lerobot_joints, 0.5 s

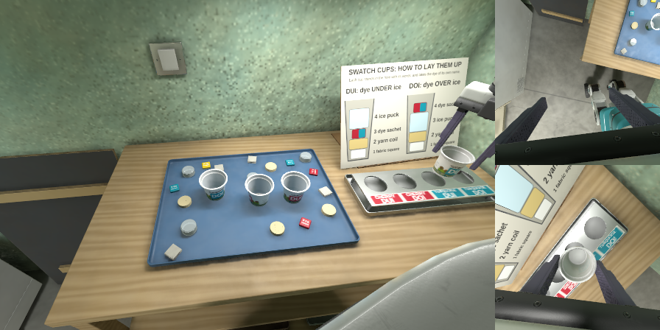R joints 86 99 -79 71 88 -97 53, 275 -709 124, -1 0 -100, -99 -16 1, 72. L joints -9 140 43 92 -37 107 -145, 342 278 426, 0 0 -100, 0 -100 0, 128. Torso joints 378. Base. Head -28 43. Camera 143 -39 492, 65 -34 -68, -47 -88 0
{"right_j1.pos": 85.5, "right_j2.pos": 98.7, "right_j3.pos": -78.8, "right_j4.pos": 70.6, "right_j5.pos": 88.2, "right_j6.pos": -96.9, "right_j7.pos": 52.8, "right_grip.pos": 57, "left_j1.pos": -8.8, "left_j2.pos": 140.0, "left_j3.pos": 42.8, "left_j4.pos": 92.4, "left_j5.pos": -36.6, "left_j6.pos": 106.6, "left_j7.pos": -145.1, "left_grip.pos": 100, "t1.pos": 377.8, "forward.pos": 0.0, "left.pos": 0.0, "turn_left.pos": 0.0, "pan.pos": -28.0, "tilt.pos": 43.0}

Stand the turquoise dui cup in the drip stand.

{"right_j1.pos": 83.0, "right_j2.pos": 98.5, "right_j3.pos": -82.8, "right_j4.pos": 70.8, "right_j5.pos": 90.7, "right_j6.pos": -90.9, "right_j7.pos": 53.3, "right_grip.pos": 56, "left_j1.pos": -8.8, "left_j2.pos": 139.9, "left_j3.pos": 42.8, "left_j4.pos": 92.4, "left_j5.pos": -36.6, "left_j6.pos": 106.6, "left_j7.pos": -145.1, "left_grip.pos": 100, "t1.pos": 377.8, "forward.pos": 0.0, "left.pos": 0.0, "turn_left.pos": 0.0, "pan.pos": -28.0, "tilt.pos": 43.0}
